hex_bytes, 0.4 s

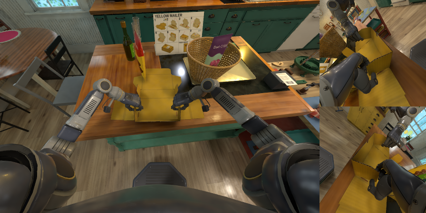R 109 590 357, -5 100 4, -100 -5 -1, 0, tips 19 36 106, 20 52 108, 7 45 63, -10 43 56, -22 42 51. L -139 591 352, 6 100 4, -100 6 0, 0, tips 19 -36 106, 19 -52 108, 6 -45 63, -10 -43 56, -22 -42 51. Base. Head 0 57. Camera 627, 0 84 54, 100 0 0

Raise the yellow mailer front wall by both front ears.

800800800800800800C0C7E070D81D7D791B7FD8007EA85C8057F084D8017E58308028007FB800800800C4E7DF8D381A7D76F17FD80081B85C80181F840806816836800800800800800
